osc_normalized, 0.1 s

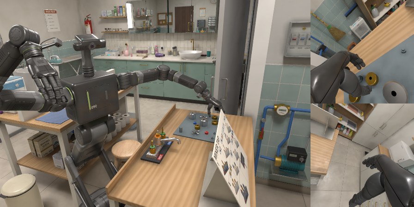R 368 -341 465, 0 0 -100, 100 0 0, 96, tips 15 -12 123, 21 106 124, 4 106 125, -13 107 122, -28 104 102. L 489 619 70, 5 2 -100, -95 -29 -6, 53, tips 15 -12 125, 24 -79 126, 6 -79 125, -10 -40 66, -21 -39 59. Base. Camera 1116 -592 703, -65 66 -37, 72 69 -4

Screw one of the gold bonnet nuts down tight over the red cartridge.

[0.000, 0.000, 0.000, 0.000, 0.000, 0.000, -1.00, 0.000, 0.000, 0.000, 0.000, 0.000, 0.000, 0.000, 0.000, 0.000, 0.000, 0.000, 0.000, 0.000, 0.000, 0.000, 0.001, 0.001, -0.016, 0.000, 0.000, 0.000, -0.05, 0.000, 0.000, 0.000, 0.000, 0.000, 0.000, 0.000, 0.000, 0.000, 0.000, 0.000, 0.000, 0.000, 0.000, 0.000, 0.000, 0.000, 0.000]
